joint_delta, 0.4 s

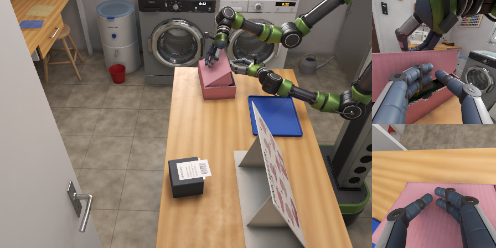R joints -3 37 77 62 -91 84, 733 -39 126, 40 40 -83, 28 -91 -30, 4, tips 0 -11 146, 12 10 147, -12 10 146. L joints -16 2 100 80 -54 20, 622 -57 118, 87 -48 -6, -48 -88 4, 4, tips 0 11 145, 12 -10 147, -12 -10 146. Torso joints 606. Base. Camera 794 1317 1025, 3 -72 -69, -100 -4 0

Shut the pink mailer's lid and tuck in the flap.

R502487507502498494501t500500500i500500500m500500500 L499498469526511456501t500500500i500500500m500498501 B500500500
